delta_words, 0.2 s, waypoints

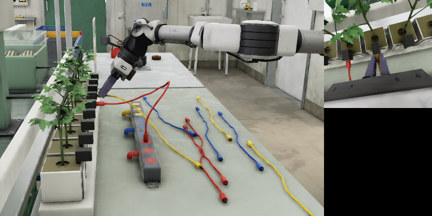R -175 310 1184, -57 82 -8, -13 0 99, 11. Base. Camera 432, 0 29 96, 100 -2 0

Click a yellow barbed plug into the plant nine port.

R right 2 tipaway 0 open 14
